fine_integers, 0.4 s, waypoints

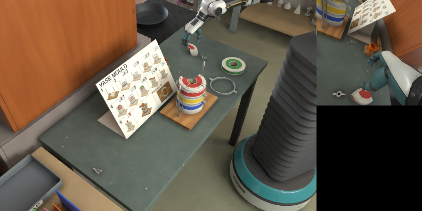R 425 -532 131, 1 0 -100, 99 16 1, 63, tips 15 8 124, 23 86 125, 6 86 125, -10 40 66, -21 39 60. Base. Camera 1175 745 1148, -27 -64 -72, -92 39 0
42535,-53230,13090,20331,23861,46,6336,1505,770,12432,2328,8577,12516,638,8636,12519,-979,4000,6633,-2097,3947,5972,0,0,0

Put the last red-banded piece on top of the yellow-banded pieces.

37652,-60571,9360,19327,24760,-61,6351,1513,774,12430,2326,8594,12516,635,8653,12521,-986,4008,6579,-2071,3949,5988,-12,-11,-4
